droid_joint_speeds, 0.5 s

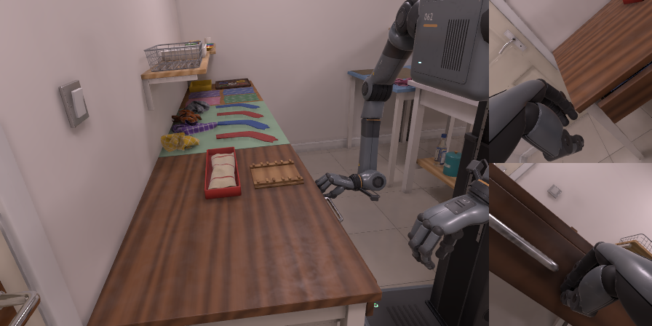R joints 5 41 -88 57 -90 -83 164, 351 -238 705, 80 2 -61, 61 2 80, 0, tips 17 38 123, 24 49 124, 6 46 122, -13 51 121. L joints 37 102 -121 136 -51 -50 135, 269 296 876, 9 1 -100, -100 -3 -9, 25, tips 17 -26 123, 25 -67 124, 6 -68 125, -14 -68 121. Torso joints 749. Base. Camera 632 783 1325, -1 -91 -41, -100 5 -8

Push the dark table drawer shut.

[0.02, -0.01, 0.01, -0.02, 0.00, 0.02, 0.01, 1.00, 0.000, 0.000, 0.000, 0.000, 0.000, 0.000, 0.000, 0.000, 0.000, 0.000, 0.000, 0.000, 0.00, 0.00, 0.00, 0.00, 0.00, 0.00, 0.00, 0.74, 0.000, 0.000, 0.000, 0.000, 0.000, 0.000, 0.000, 0.000, 0.000, 0.000, 0.000, 0.000, 0.000, 0.000, 0.000, 0.000]
